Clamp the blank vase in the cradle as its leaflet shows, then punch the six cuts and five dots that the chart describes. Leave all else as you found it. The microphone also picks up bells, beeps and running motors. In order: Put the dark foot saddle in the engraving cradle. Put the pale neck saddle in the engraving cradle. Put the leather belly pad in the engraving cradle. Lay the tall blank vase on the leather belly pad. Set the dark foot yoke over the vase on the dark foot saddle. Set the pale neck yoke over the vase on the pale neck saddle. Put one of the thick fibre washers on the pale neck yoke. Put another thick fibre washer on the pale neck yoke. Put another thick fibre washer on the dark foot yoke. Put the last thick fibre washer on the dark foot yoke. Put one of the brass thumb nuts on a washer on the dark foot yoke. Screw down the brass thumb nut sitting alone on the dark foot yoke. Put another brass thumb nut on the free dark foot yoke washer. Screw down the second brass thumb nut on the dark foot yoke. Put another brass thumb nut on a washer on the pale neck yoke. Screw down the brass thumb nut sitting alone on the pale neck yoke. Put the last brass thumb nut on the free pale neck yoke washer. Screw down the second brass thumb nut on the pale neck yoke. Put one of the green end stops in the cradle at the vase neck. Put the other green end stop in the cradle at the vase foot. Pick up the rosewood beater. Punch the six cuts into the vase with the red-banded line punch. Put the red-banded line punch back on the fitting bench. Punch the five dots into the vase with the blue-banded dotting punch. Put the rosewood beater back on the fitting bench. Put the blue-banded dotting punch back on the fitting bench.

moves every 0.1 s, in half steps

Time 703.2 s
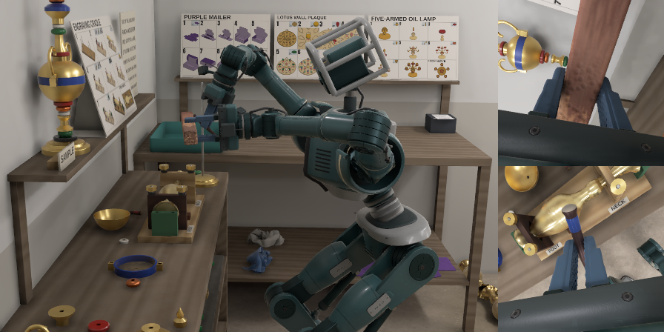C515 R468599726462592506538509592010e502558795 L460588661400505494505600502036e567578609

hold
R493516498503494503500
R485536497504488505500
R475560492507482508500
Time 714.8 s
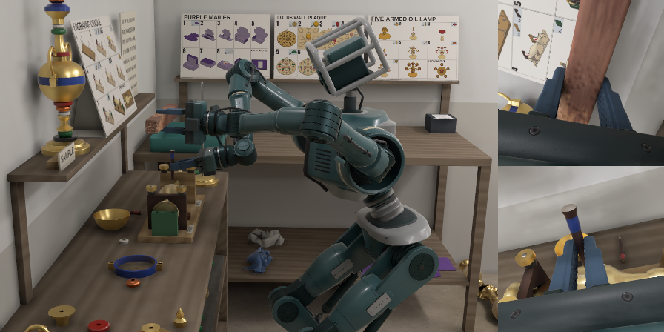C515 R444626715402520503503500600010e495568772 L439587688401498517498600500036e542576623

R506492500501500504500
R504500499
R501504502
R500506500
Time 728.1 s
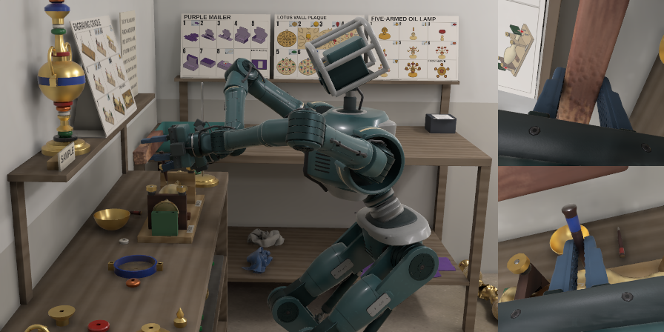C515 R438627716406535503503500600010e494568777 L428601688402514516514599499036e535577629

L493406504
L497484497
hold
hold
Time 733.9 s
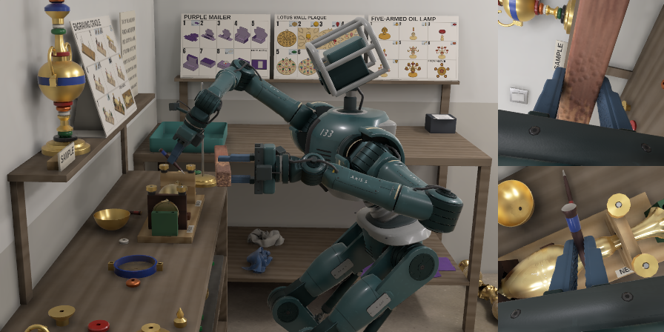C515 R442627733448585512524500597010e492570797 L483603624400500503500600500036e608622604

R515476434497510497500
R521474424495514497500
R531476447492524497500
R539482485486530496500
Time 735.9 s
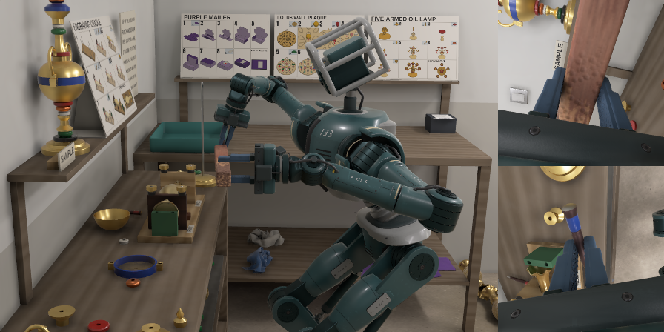C515 R480629794471595508595528511010e525593856 L483603623400500503500600501036e608622604

R536510601488536508500
R538510602489538509500
R536508601489536509500e579612521
R536508601491536511500e595586513
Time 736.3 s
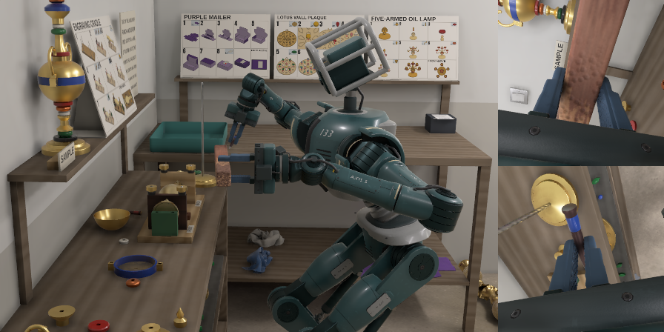C515 R487631814467594507593534483010e540619864 L483603624400500503500600500036e608622604

R539510604491538511500e606566504
R538508602492538512500e608556497
R536508603489536512500e614542489
R536508603489536512500e613524481
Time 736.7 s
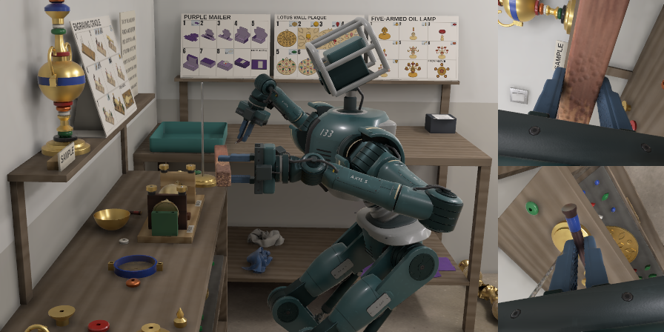C515 R495633835462592509582538457010e562631864 L483603624400500503500600500036e608622604

R536508603490536513500e615508475
R536508601492536512500e613494472
R538508599491536511500e600480469
R537506598489536512500e586484468
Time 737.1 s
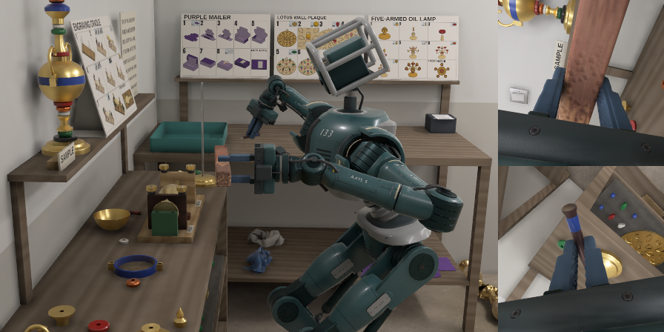C515 R503634856457589513564540435010e586630858 L483603624400500503500600501036e608622604

R532506586492532512500
R526506573495526510500
R519504552497518505500
R512502532497512503500
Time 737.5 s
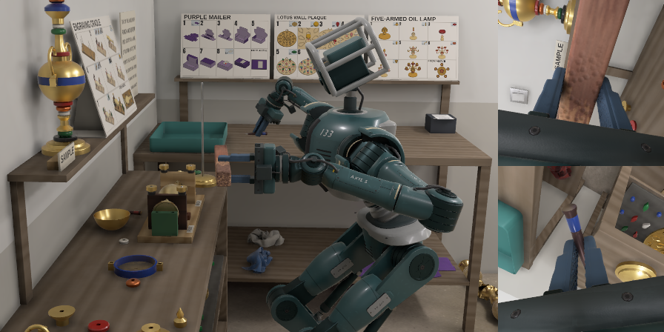C515 R508636872454587517548540422010e594631854 L483603624400500503500600500036e608622604

hold
R501500504
hold
hold
B499498504
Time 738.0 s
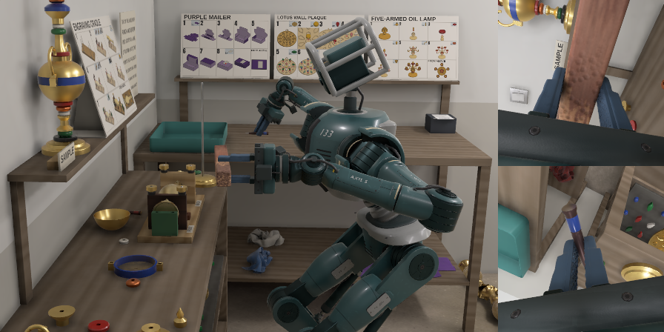C515 R509636874454587517545540420010e595631854 L483603624400500503500600500036e608622604

B496493516
B493485533
B490477549
B487471560
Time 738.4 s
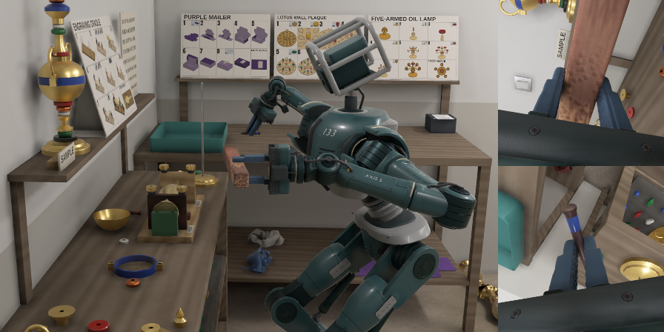C515 R498635873452587513552540425010e586631860 L494603621400500494500600501036e620622613

B486468567
B485466571
B487468567
B488472559
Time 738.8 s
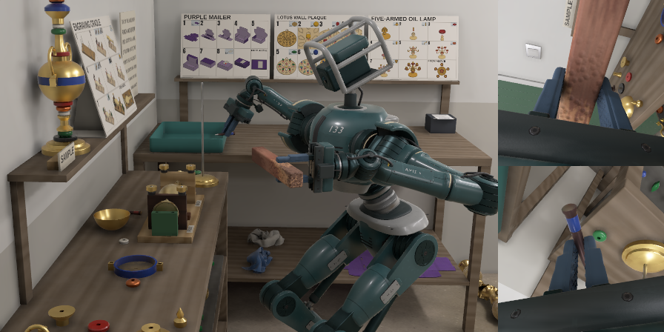C515 R475636868451587504566540436010e563631873 L520603621403500475500600500036e646622637

B491479546
B493486531
B497494514
B496496511
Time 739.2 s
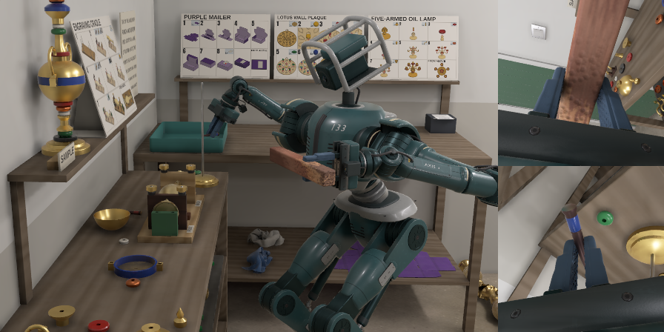C515 R464636865451587499572540443010e551631878 L533602623406500465500600500036e656622651

B492493522
B485486540
B480480555
B476475565
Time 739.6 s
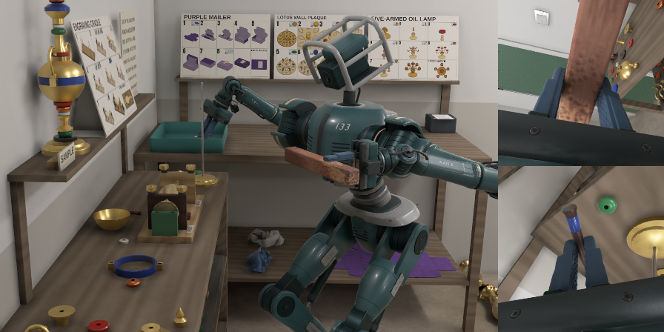C515 R456636859451587494577540451010e541631881 L548603625410500456500600501036e669622666

B474473572
B474474570
B476476565
B480479557
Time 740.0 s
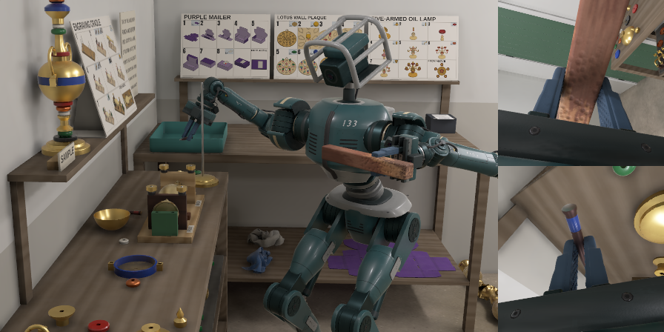C515 R441636847453587484586540467010e520631885 L579603636421500439500600500036e688622700

B485484544
B490490527
R502500499498500501500
hold
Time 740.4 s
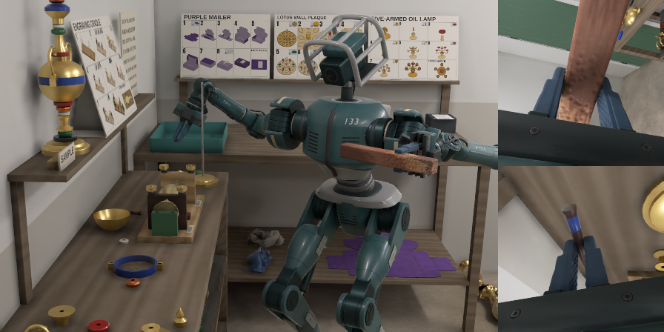C515 R435636840455587480588540475010e511631886 L591602643427500432500600500036e694622717

hold
hold
hold
hold
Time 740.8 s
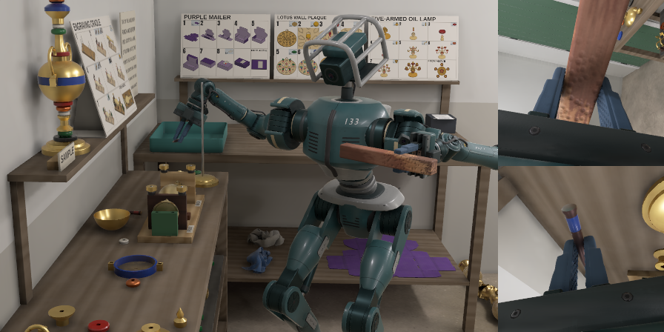C515 R435636840454587480588540474010e511631886 L591603642426500432500600500036e694622716

R488506486
R477514470498502501500
R460524450498504501500
R451528437498504501500e444488485
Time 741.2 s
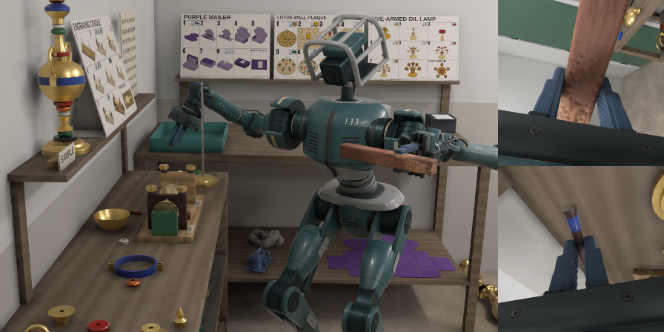C515 R429639833454586480587540472010e507630885 L591603643426500432500600500036e694622716

R440534425498504501500e431484478
R436536420498506501500e427482473
R435538416497506503500e424476467
R435536416497506503500e426476463
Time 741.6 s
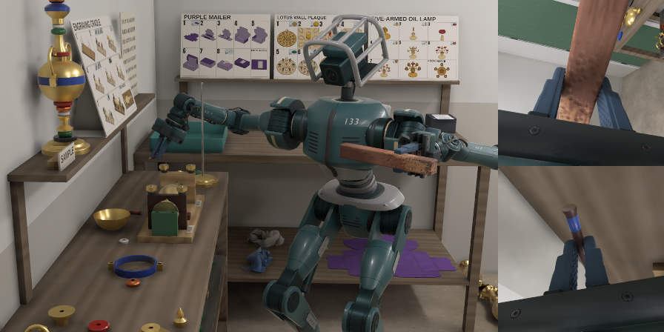C515 R416647816452586481586540469010e492626879 L591603643426500432500600500036e694622716

R435536419497506503500e427476458
R432538421498506501500e426474451
R433550441499504490500e430476447
R436556463497502479500
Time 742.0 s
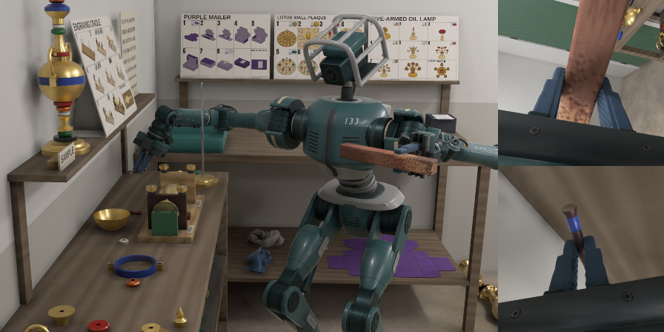C515 R403656802456588482587536465010e477621869 L591603642426500432500600500036e694622716

R452550484498502470500
R468540496498502464500
R483526502499500462500
R491516502498500464500
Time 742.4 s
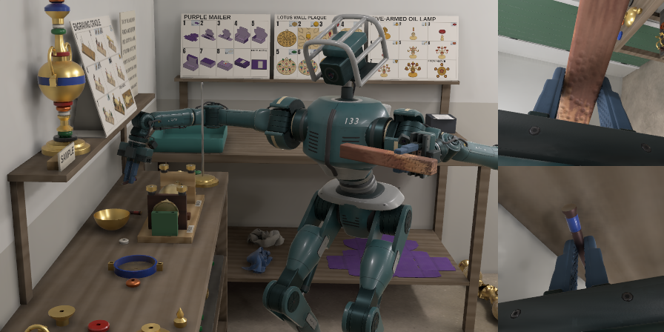C515 R396664800480596481593512465010e467616859 L591603643426500432500600500036e694622716

R497514500499500472500
R500518500500500479500
R500522500500500487500
R501524502
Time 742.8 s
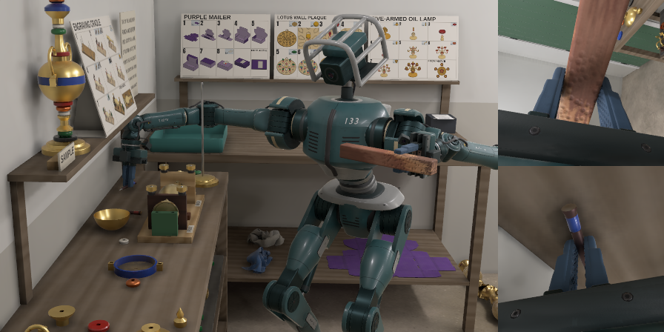C515 R396668800493598480594500465010e463614853 L591603643426500432500600500036e694622716

R501516502
hold
hold
R500500500500500500517
hold
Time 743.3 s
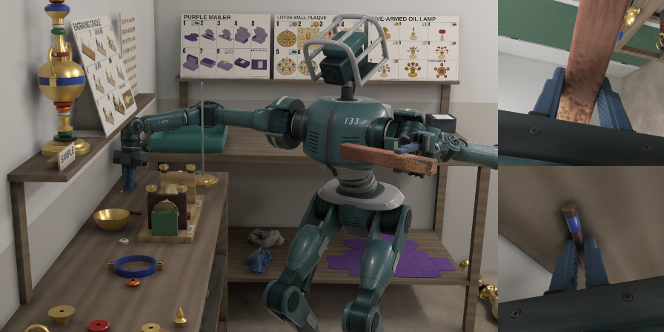C515 R396669800493598480594500465013e463614853 L591603643426500432500600500036e694622716

hold
hold
R500498500501500502500
R497496500501500507500
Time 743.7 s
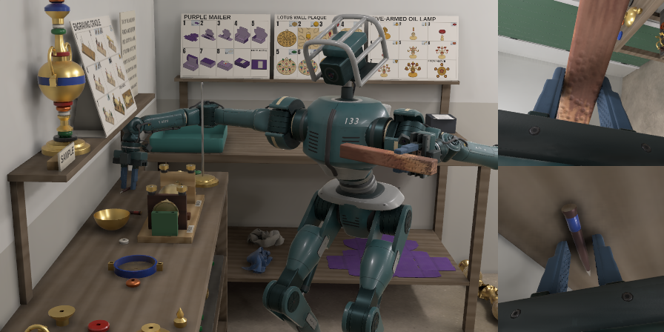C515 R396669800492598481594500465027e463614853 L591603643426500432500600500036e694622716

R497490500502502514500
R500488500501502523500
R504484502501500531500
R510480505500498534500
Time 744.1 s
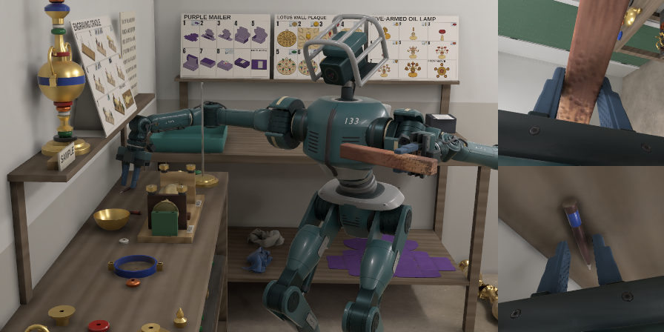C515 R396667801477596482592515464027e467615859 L591603643426500432500600500036e694622716

R518474511502500536500e542522548
R527468516500500534500e549526550
R534466521501500528500
R530472516500500518500
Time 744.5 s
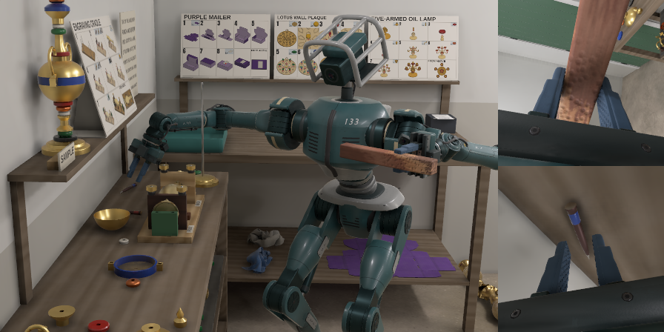C515 R402661804455588482586537464027e476620869 L591602643426500432500600500036e694622716

R520484511500500513500
R510492505
hold
hold
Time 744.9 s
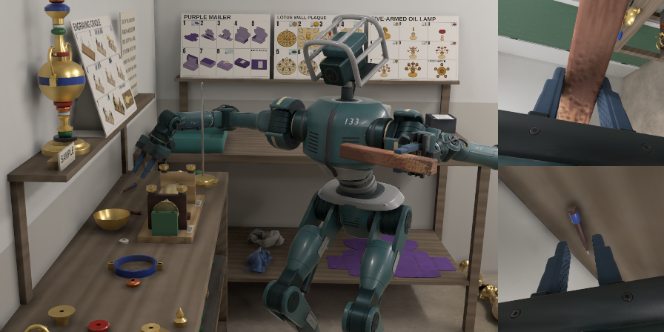C515 R404658805450585482584542464027e480621872 L591603643426500432500600500036e694622716

hold
hold
hold
R498502501
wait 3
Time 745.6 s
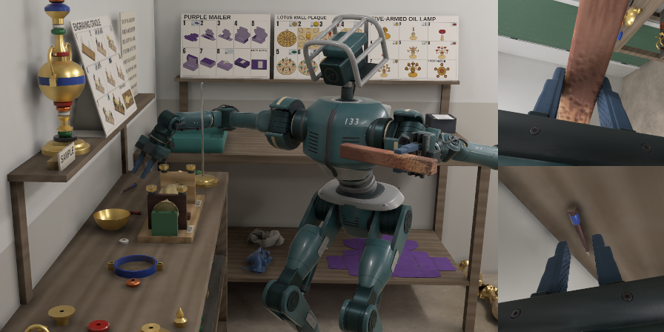C515 R404659805450585482584541464027e480621872 L591603643426500432500600500036e694622716

B502501496
B509504483
B518507466
B526510450
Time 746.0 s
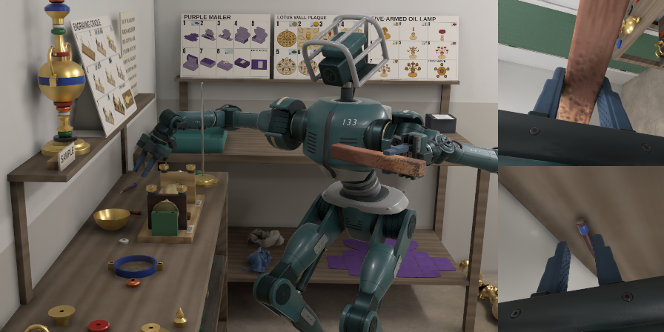C515 R405658812449585486581542459027e483621873 L580603637422500437500600500036e690622707

B532512439
B535513432
B535512433
B532511439
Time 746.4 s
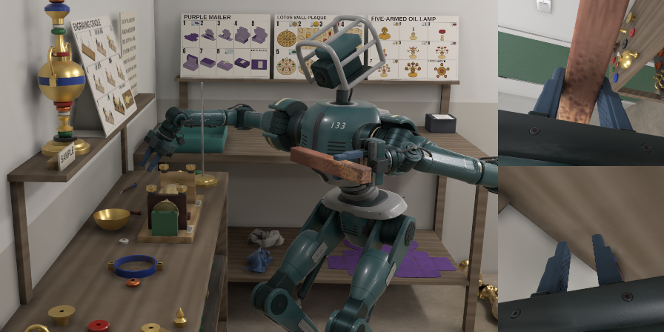C515 R408658831447585495572542444027e496621876 L547603626412500453500600501036e669622675

B527509449
B518507465
B508503483
R501500502 B504504489
